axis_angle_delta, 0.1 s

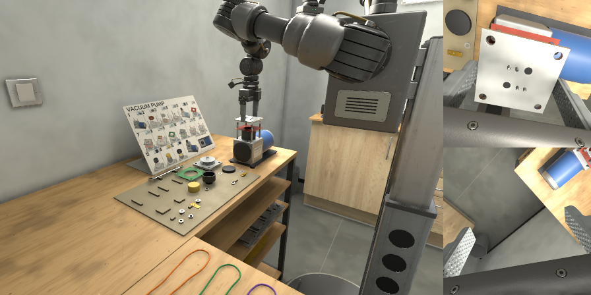R 337 -302 532, 0 0 -100, 53 85 1, 110. L 475 -46 210, 0 0 -100, -3 -100 0, 91. Base. Camera -8 886 444, 53 -78 -34, -83 -56 0

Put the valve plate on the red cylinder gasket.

right position: 0.0 0.0 0.0
left position: 0.0 0.1 -0.2; rotation: 0.75 -0.64 -0.14 0.2; gripper: 8.1
